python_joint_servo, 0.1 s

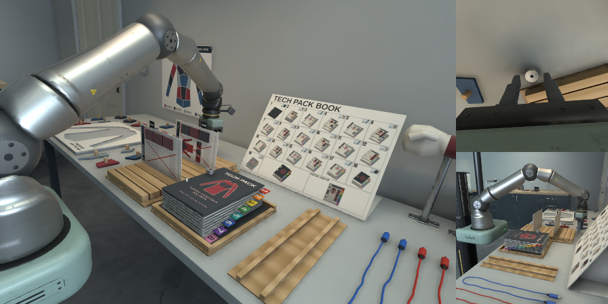R joints -11 54 10 65 -10 61 -144, 674 191 37, 0 0 -100, -24 -97 0, 40. Torso joints 502. Camera 12 -493 349, 71 62 -33, 68 -73 8
arm.servo_j([-0.197, 0.935, 0.182, 1.143, -0.167, 1.073, -2.511])
arm.gripper.move(0.040)
torso.move(0.502)

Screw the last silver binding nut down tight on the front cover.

arm.servo_j([-0.196, 0.953, 0.181, 1.158, -0.171, 1.041, -2.507])
